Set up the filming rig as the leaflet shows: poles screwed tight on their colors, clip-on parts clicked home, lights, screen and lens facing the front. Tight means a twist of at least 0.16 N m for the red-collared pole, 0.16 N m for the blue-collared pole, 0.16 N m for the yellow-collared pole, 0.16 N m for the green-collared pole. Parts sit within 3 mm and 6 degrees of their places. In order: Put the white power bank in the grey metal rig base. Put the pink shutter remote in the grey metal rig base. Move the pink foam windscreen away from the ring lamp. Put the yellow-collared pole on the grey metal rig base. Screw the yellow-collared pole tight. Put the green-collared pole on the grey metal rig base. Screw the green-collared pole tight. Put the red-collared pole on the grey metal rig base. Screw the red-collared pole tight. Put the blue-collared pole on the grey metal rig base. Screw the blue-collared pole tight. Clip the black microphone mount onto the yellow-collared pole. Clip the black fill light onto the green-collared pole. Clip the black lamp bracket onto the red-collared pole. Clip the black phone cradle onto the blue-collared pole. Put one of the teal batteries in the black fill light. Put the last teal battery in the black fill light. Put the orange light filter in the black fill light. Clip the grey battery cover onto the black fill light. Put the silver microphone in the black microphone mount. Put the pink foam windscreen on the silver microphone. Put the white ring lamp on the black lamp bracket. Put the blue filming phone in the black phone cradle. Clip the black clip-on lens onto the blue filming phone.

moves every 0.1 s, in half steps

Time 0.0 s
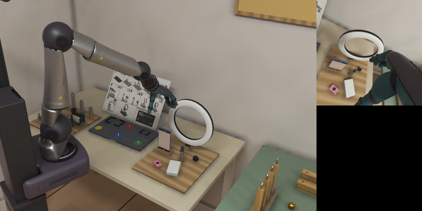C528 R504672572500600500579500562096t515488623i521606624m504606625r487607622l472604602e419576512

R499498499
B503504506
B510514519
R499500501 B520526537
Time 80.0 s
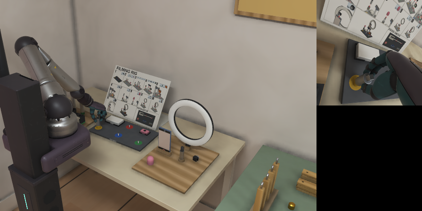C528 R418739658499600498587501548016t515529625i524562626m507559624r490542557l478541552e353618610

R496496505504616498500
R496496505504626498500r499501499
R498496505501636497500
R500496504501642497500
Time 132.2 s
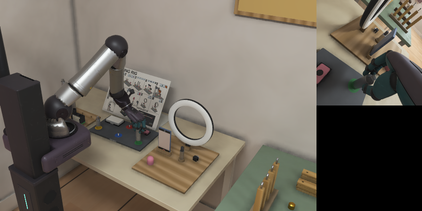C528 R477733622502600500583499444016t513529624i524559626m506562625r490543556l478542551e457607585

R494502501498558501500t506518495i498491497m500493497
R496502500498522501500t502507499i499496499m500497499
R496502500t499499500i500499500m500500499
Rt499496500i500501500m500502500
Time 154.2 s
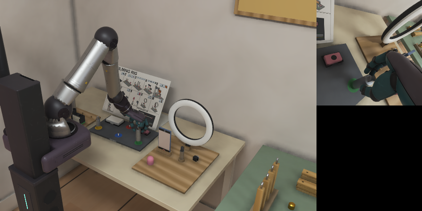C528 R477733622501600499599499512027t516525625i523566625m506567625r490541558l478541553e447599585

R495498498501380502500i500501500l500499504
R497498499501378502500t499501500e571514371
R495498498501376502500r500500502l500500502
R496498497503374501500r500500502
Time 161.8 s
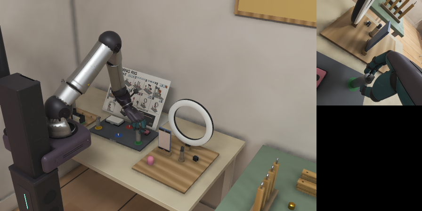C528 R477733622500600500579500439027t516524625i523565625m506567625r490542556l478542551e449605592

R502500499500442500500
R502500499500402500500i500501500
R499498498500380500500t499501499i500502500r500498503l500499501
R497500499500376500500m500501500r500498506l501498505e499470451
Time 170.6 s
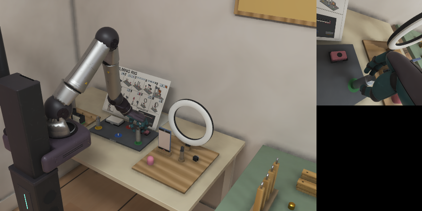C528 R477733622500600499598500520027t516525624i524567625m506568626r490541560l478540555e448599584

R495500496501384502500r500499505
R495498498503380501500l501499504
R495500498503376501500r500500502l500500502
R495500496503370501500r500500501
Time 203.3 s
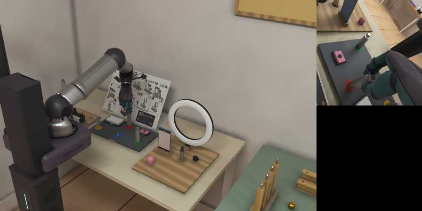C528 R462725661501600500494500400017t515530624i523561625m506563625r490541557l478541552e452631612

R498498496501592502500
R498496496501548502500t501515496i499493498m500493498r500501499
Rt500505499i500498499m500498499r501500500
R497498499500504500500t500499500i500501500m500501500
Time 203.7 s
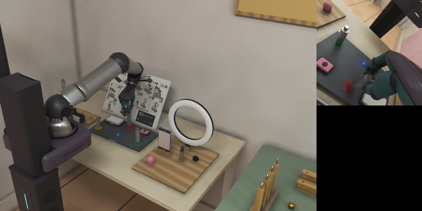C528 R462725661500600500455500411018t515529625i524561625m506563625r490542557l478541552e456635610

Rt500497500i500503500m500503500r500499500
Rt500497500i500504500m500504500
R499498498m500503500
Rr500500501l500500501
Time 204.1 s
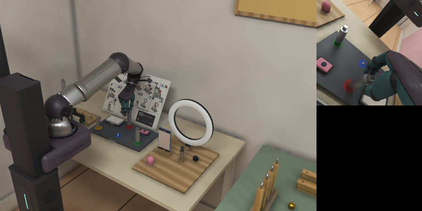C528 R462725661500600500455500411026t515526625i524566625m506567625r490541557l478541552e456635610

Ri500502500r500500503l500500503
R501498497500492500500r500499503l500499503
R501498497500452500500r500499506l501497504
R501500497500408500500m501501500l501498503
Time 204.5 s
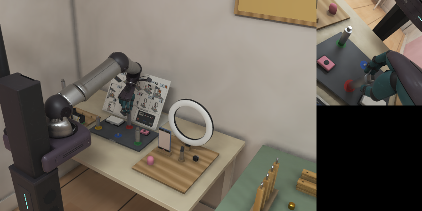C528 R462725661500600500468500405027t515526625i524567625m506567625r490540562l479539556e455634611

R499498498500376500500r500500504l501499503
R499498498500364500500
R500496500500360500500r500500502l500500502
R502498499500358500500
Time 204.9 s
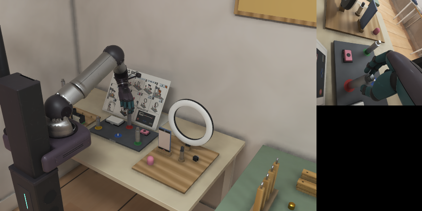C528 R462725661499600500545501411027t515525625i524567625m507568625r490540565l479539559e450627611

R502498499499358498500
R501498497501358497500
R499498498502358499500
R497498499500358500500t500506499i500495500m500495500
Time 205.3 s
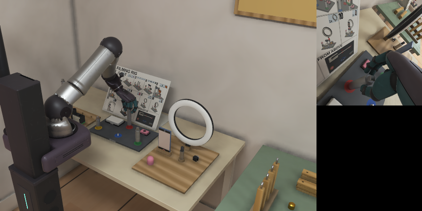C528 R463725662500600500597500475027t515526625i524567625m507568625r490540566l479539559e449615603

R497498499500358500500i500491500
R496498497500366500500t500503500i500496500m500495500
R498498492500406500500t499499500i500496500m500495500
R498498492500450500500t499505499i500499500m500498499
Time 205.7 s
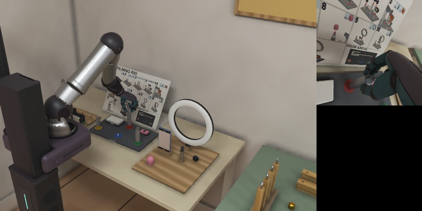C528 R462725662500600499590500543020t516527625i524561626m507563626r490540566l479539559e451606592

Rt500513496i499495498m499495497r500501498l500501498
Rt501520494i498491497m499492496r500500497l501500497
Rt501519494i498490496m499491496l501501497
Rt501519494m500490496r500500497l501501498
Rr500500497l500500498
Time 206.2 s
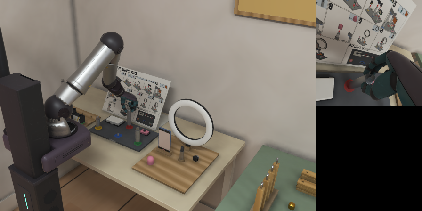C528 R462725661500600499588500547017t516530624i524561625m506563625r490540562l479540556e452606590

Rt500519494r500500497l500500498
Rr500500497l500500498
R501498497501508502500
R502498499502546499500i498490497r500501497l500501498
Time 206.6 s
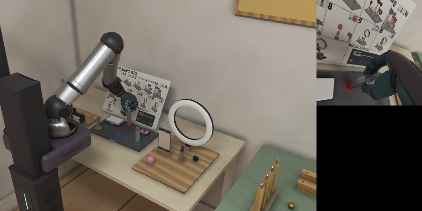C528 R462725661500600499589500546017t516530624i524561625m507563625r491540559l479540553e452606590

R504498498502592499500
R503498496500624500500
R503498496500638500500t502519494m499491497r499501499l500501499
R500498496498640501500
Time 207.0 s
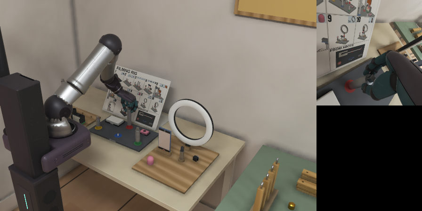C528 R462725662500600501599501485017t515529624i524560625m506563625r490541557l478541552e449611601

R500498496497642499500
R499498494498642501500t503520494m500491496r500502499
R497498495498642501500
R497498495498640501500
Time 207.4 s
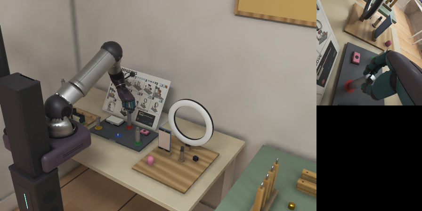C528 R463725661500600501554500416017t515529624i524560625m506562625r490543556l478542551e449623610

R498498496498640501500
R498498496500640500500
R498498496500632500500
R498498496501592502500
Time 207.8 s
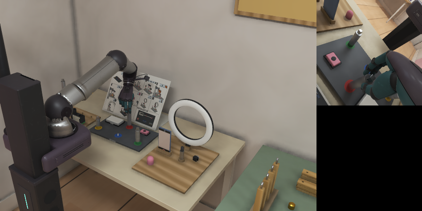C528 R462725661501600500474500403017t516530624i524560625m506563625r490543556l478542551e454633611

R499496498501548502500t501515496i499493498m500493498
Rt500505499i500498499m500498499
Rt500499500i500501500m500501500
R499498498500500500500t500497500i500503500m500503500
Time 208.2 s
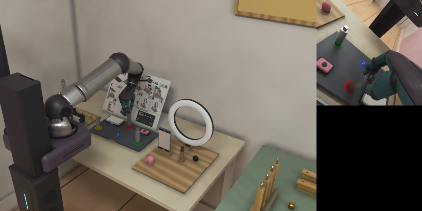C528 R462725661500600500454500411019t515528625i524562625m507564626r490543556l478542551e456635610

Rt500496500i499504500m500504500
hold
Rt500499500i500503500r500499501l500500501
Ri500502500r500498504l501498503
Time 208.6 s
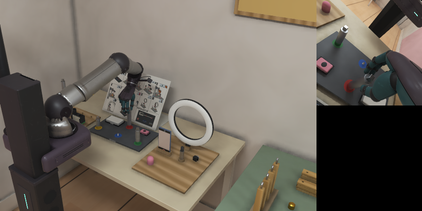C528 R462725661500600500454500411027t515525625i523566625m507568626r490543556l478542551e456635610

R499498498500492500500i500502500r500499503l501498505
R499500498500454500500r500499506l500499503
R499500498500408500500l500500502
R499500498500376500500r500500504l500500502
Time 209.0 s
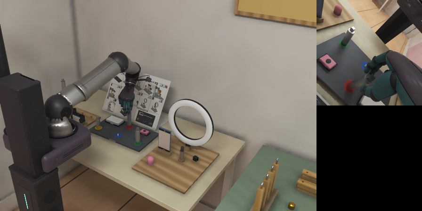C528 R462725661500600500476500403028t515525625i524568625m507568626r490541562l478540556e454634611

R499498498500362500500r500500502
R500498500500360500500r500500502l500500502
R502498499500358500500l500500502
R502498499500358500500r500500502
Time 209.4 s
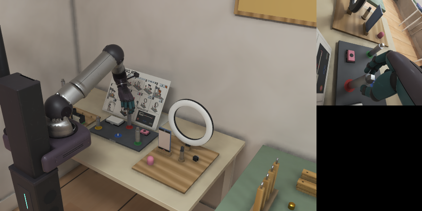C528 R462725661499600500555500416028t515525625i524568625m507568626r490541565l478540558e449624610

R501496497502358499500r500499501
R499496498502358499500
R496498497502358499500t500506500i500495500m500494500l501499501
R496498497500358500500
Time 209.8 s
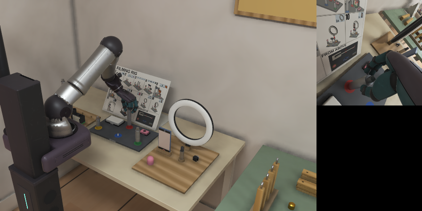C528 R463725662500600500599500485025t515526625i524567625m507567626r490540566l478539559e450612600

R495498496500366500500t500503500i500495500m500494500
R497498495500406500500t499499500i500495500m500499500
R499500494502458499500t499505499i500499500m500497499
R501500497503530501500t500514496i499496498m499494497r500501498l500501498
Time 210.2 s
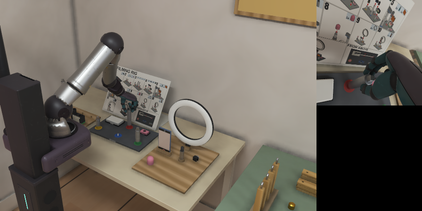C528 R462725661500600499590500544020t516527625i524562626m507563626r490540566l479539560e452606591

R501500497502588499500t501521494i499493497m499491496r500500497l501500497
R502498499500626500500t501522493i499491497m499490496r500500497l501500497
R501498497500638500500t502521493m500490496r500500497l501500497
R500498496500642500500t503521493r500500497
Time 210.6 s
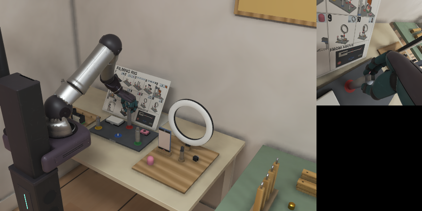C528 R462725662500600501599500485017t514529624i524560625m506562625r490540563l479539556e449612601

R500498496500642500500r500500497l500500498
R500498496498644501500r500500497l500500498
R500498496498644501500
R498498496498642501500i498492497r500501497l500501498
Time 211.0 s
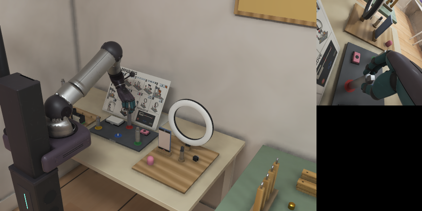C528 R462725661500600501555500416017t515530624i524561625m507562626r491540559l479539554e449623610

R498498496498642501500
R498498496500642500500
R498498496501634502500t503520493r499501499l500501499
R501498497501594502500
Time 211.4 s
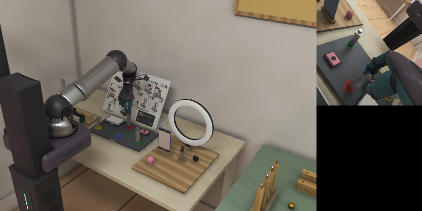C528 R462725661501600500474500403017t516530624i524561625m507562626r490541557l479541552e454633611

Rt502516496i499494498m499492497
R499496498500516500500t500505499i500498499m500497499r501500500
R499496498500504500500t500499500i500501500m500501500l500499501
R499498498t500497500i500503500m500503500
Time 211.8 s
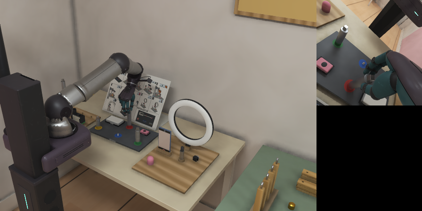C528 R462725661500600500454500411019t516528625i524562625m506563626r491541557l478541552e456635610

Rt500496500i500504500m500504500
hold
Rt500499500m500503500r499499502l501500502
Rt499500500i500501501l501499504
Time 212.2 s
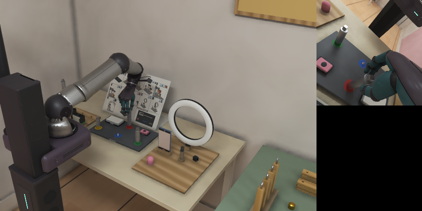C528 R462725661500600500454500411027t516525625i524566625m506567626r491541557l478540553e456635610

R501498497500492500500r499499505l500499503
R501498497500452500500i499501500
R501498497500408500500l500500502
R499498498500376500500r500500502
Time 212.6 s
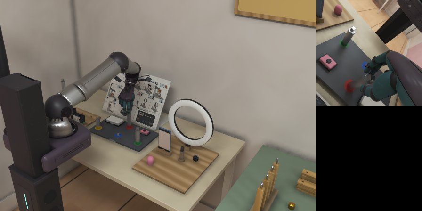C528 R462725661500600500476500403028t515525625i523567625m506568626r490540562l478539556e454634611

R499498498500364500500r500500502e462446504
R500498500500358500500r500500502l501500502
R501498497500358500500r500500502
R499498498499358498500r500500502
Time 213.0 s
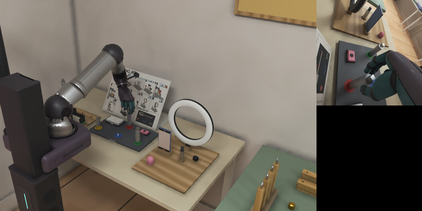C528 R462725661499600500546500411028t515525625i523567625m506568626r490540564l479539558e449624610

R499498498499358498500l500500501
R499498498502358499500
R499496498500360500500t500506499i500496500m500494499
R499496498500360500500
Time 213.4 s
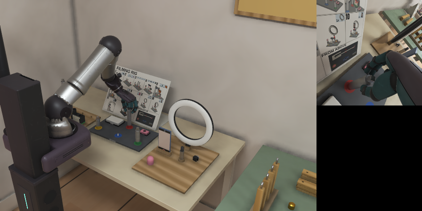C528 R463725662500600500599500485026t515526625i523567625m506567626r490540566l479539559e448612601

R496498497500366500500t500501500i500496500m500494500
R497500495501406502500i500495500m500495500
R498500492501450502500m500501500
R498500496t499502499i501500500m500499499
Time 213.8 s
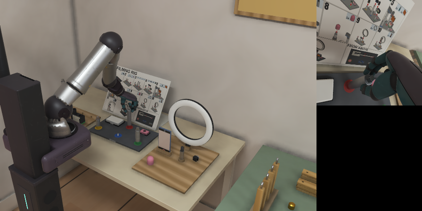C528 R462725661500600499589500545021t516526625i524562626m506562626r490540566l479539560e451605591

Rt500510498i500498499m500495498r500500499l500500499
Rt501517495i499493497m500491497r500500497l501500497
Rt501514496
Rr500500497l501501497
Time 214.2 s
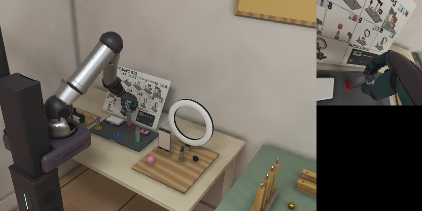C528 R462725661500600499588500547018t516529624i524562625m507562625r490540563l479539557e451605591

Rr500500497l501500497
R499498498502526499500l500500498
R502498499502570499500r500500497l500500498
R502498499500608500500
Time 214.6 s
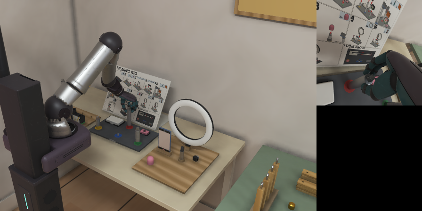C528 R462725661500600500597500525018t515529624i524561625m507562625r490540560l479540554e450606593

R501498497500630500500t501516496m499491497r500501497l500501498
R498498496500638500500t502519495i499493498m499491496l500501498
R498498496498640501500t503521494m499490496
R498498496498640501500i498493498r500501499l500501499
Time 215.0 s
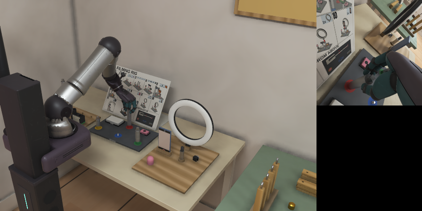C528 R462725661500600501585501447017t515529624i524561625m506562625r490541557l478541552e447615605

R498498496498638501500l500501499
R498498496498638501500t503519494i498492497m500489495r500501499
R498498496498640501500
R498498496500640500500
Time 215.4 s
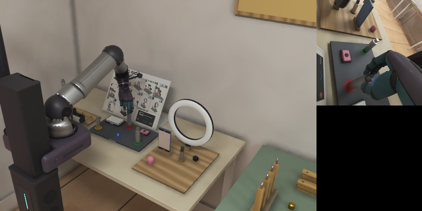C528 R462725661500600500518500402017t516529624i524561625m507562625r490542556l478542551e449627612

R498498496500638500500r499502499
R499498498500612500500
R501498497499568503500
Rt500510498i499496499m499494498r500499500
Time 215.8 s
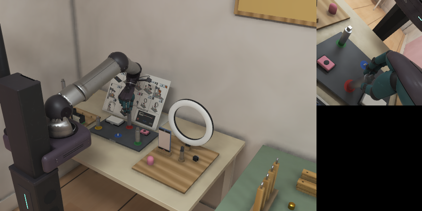C528 R462725661500600500460500408017t516529624i524561625m507562625r490543556l478542551e455634611

R499498498501508502500t500499500i500500501m500499500
Rt500498500i500502500m500502500
R499498498t500496500i500504500m501504500
hold
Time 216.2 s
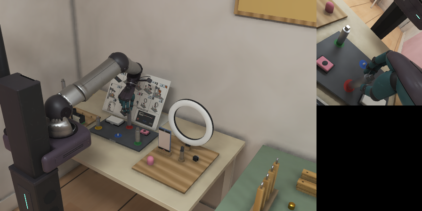C528 R462725661500600500458500409024t516526625i524565625m507565626r490542556l478542551e455635611

Rm500502500
Rt499500500i500501500m500503500r500498502l500499503
Ri500501500m499502500r500499506
R501500497500476500500i500502500r500499505l501498506
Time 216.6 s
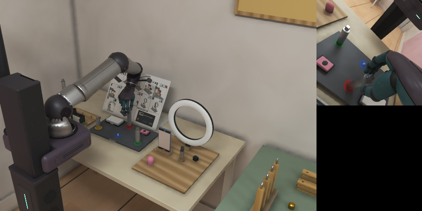C528 R462725661500600500459500409027t515525625i524566625m506568626r490540560l478541554e455635611

R501500497500432500500
R499500498500392500500r500500502l500500503
R499498498502370499500r500500502l500500502
R500498500502362499500r500500502
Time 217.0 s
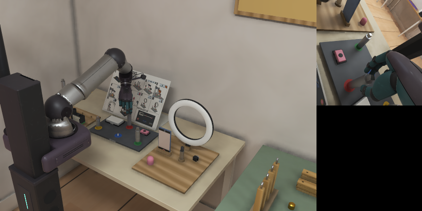C528 R462725661499600501519501402028t515525625i524568625m506568626r490540563l478540558e451630612

R502498499499360498500r500500502
R500498500499360498500r500500502l501500501
R500496500499360498500r500500502
R499496498500360500500
